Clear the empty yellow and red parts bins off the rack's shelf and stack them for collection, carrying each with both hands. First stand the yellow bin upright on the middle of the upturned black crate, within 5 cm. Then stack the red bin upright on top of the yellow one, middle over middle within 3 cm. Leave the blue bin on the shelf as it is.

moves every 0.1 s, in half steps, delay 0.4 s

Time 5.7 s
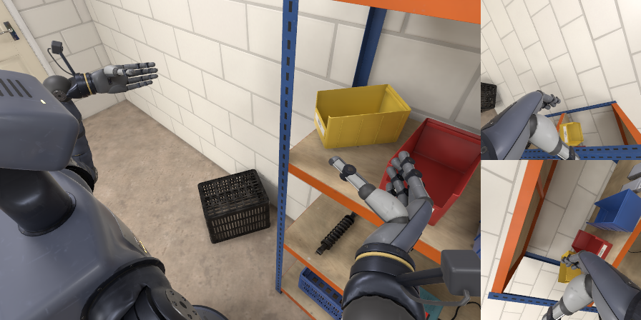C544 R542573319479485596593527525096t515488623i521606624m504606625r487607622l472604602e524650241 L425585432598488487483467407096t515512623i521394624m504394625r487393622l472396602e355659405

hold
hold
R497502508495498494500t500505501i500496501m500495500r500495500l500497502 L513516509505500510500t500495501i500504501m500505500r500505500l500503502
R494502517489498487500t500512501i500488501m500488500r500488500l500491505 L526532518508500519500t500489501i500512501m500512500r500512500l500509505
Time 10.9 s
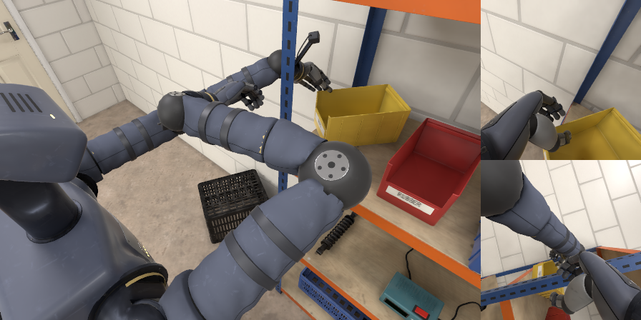C544 R499600392566573516519462591035t515522624i521572625m504572625r488573622l472575610e527571313 L561617447575566491495492400028t515474624i521432626m504432625r488431622l472428610e450608405

L500504498t500496500i500506500m500505500r500505500l500506500
Lt500496500i500506500m500505500r500505500l500506500
Lt499495500i500506500m500505500r500505500l500506500
Lt499495500i500501500m500505500r500505500l500506500
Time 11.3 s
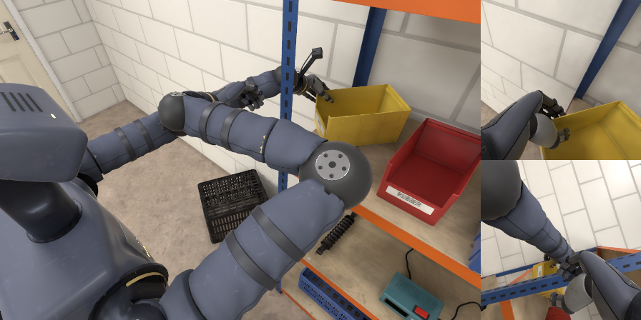C544 R500600392566573516520462591035t515522624i521572625m504572625r488573622l472575610e527571313 L564627447575566492496492400018t515470624i521437626m504437625r488437622l472433610e451609405

Lt500495500m500506500r500505500l501506500
Lt500495500r500505500
Lt500499499i500502499m500501499r500505500l500504499
L500500500t501487495i500509497m500503497r500505500l500504499
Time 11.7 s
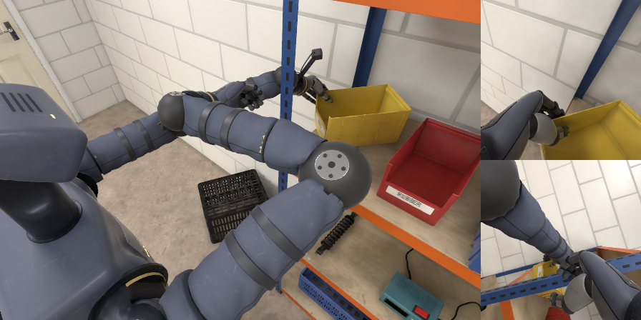C544 R499600392566573516519462591035t515522624i521572625m504572625r488573622l472575610e527571313 L564627447575566492496492400005t515464625i521445626m504444626r488444622l472442610e450609405

Lt503476489i499514495m500507496r501504498l500503500
Lt504469485i499515494m501508496r501506497
hold
hold
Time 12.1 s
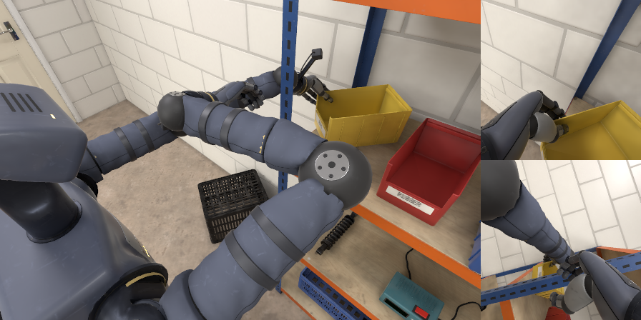C544 R499600392566573516519462591035t515522624i521572625m504572625r488573622l472575610e527571313 L564627447575566492496492400002t515462625i521445625m504447626r487449623l472448609e450609405

R506502503496494502500 L487498509500504500500
R517506512492488503500 L474498521500510500500i496514493
R528514540488486501500 L463498532498514500500
R534520567488486497500 L459500534498516500500
R540522581489486493500 L461500534500516500500
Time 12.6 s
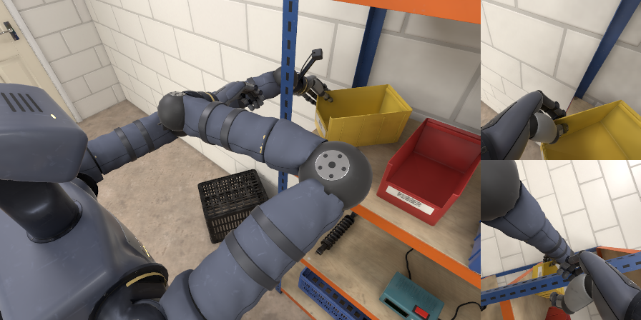C544 R500600392566573516520462591035t515522624i521572625m504572625r488573622l472575610e527571312 L564627447574566492496492400000t515461624i523448625m505448625r487449622l472450609e451609405

R544520580491488489500 L466500527500514500500
R547522576491492485500 L470500521498512500500
R551522572492494481500 L472500519498512500500
R554524565494494474500e487522531 L470500521500512500500
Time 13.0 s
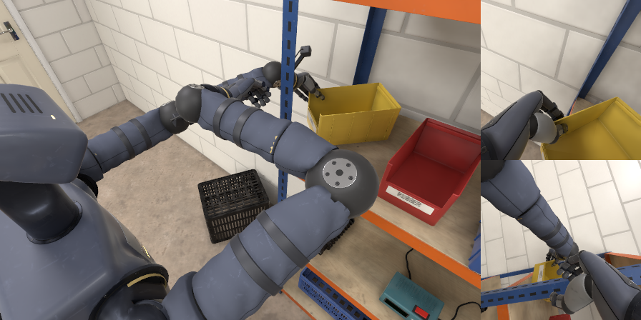C544 R504602398564575517513469594035t515521624i521572625m504572625r488573622l472575610e529574312 L559627451573566486488492401000t514461624i518448625m505448625r487450622l473450609e443612413

R554524557493494470500e488522527 L468500525500512500500
R542522540495496470500 L472500521498512500500
R528520523497496472500 L475500516498510500500
R517514510498498478500 L481498512500506500500
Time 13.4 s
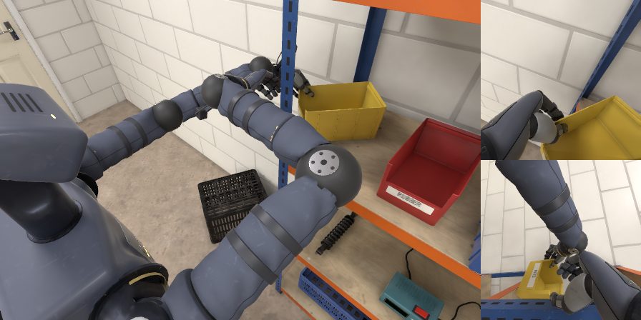C544 R514606415569570515503476597035t515521624i521572625m504572625r488573622l472575610e526578319 L551627457572566478478492403000t514461624i517448625m505448625r487451622l473450609e436614418

R510508503499500486500 L487498507500504500500
hold
R502502500500500498500 L496500502
hold
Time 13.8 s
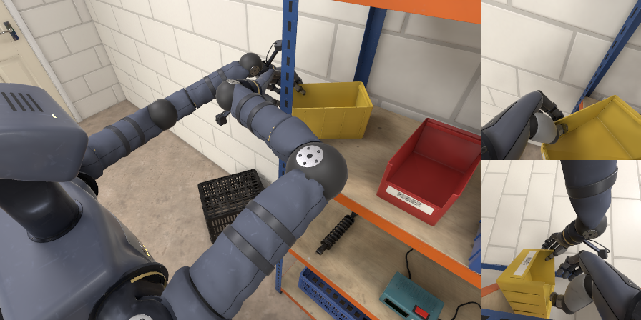C544 R526611426583554515495481598035t515521624i521572625m504572625r488573622l472575610e524581324 L545627462570566472469492405000t514461624i517448624m505448625r487451622l473450609e431616422

Lt504470485i502516493m499506497
R502500498500500498500t500504500i500496500m500496500r500495500l500497500
R512504499495502494500t500505500m500495500l500496500 Lt503470485i500515493
R524514500491504493500i500495500m500495500r500495500l500496500 L500498498500502500500i497513494m501504498
